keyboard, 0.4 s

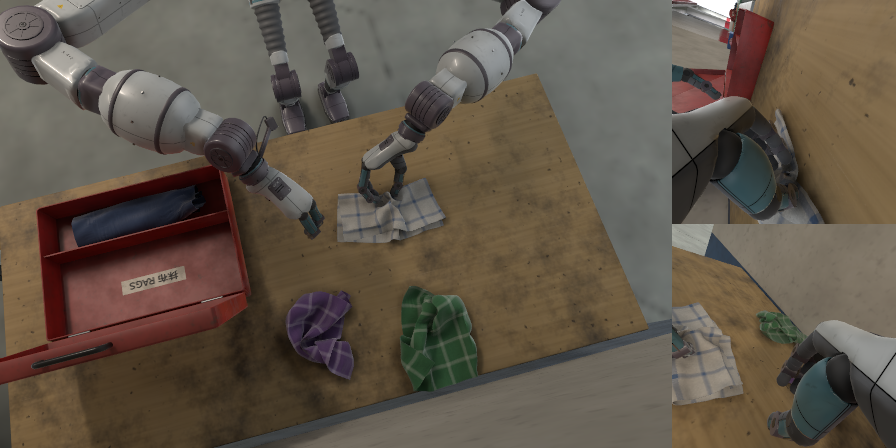R -114 1087 349, 12 98 -13, 73 -18 -66, 36, tips 21 30 153, 30 86 154, 6 86 155. L 80 1193 450, 11 81 -58, 98 1 20, 28, tips 22 -35 152, 30 -82 154, 6 -85 154. Base. Camera 2020, -3 96 29, 100 4 0

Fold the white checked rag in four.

R> d3 w1 i1 e2 x1 L> r14 w4 i2 q2 z2 thumb 0 1 0 index 0 -1 0
